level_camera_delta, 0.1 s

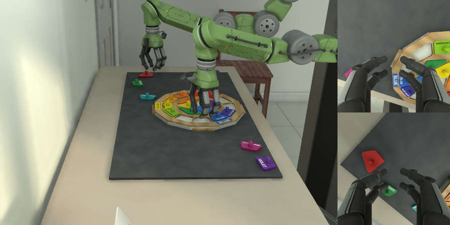R -61 553 1702, 2 100 0, 81 -1 -59, 27, tips 18 -22 147, 18 22 147, -18 21 146, -18 -21 146. L 123 544 1206, 0 100 0, -45 0 89, 27, tips 18 21 146, 18 -21 147, -18 -21 146, -18 21 146. Base. Camera 632, 1 42 91, 100 -2 0

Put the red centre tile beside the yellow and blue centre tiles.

R468509537500482501499i500500500m500500500r500500500 L500500500500500500499t500501500i500500500m500500500r500499500 B500500500
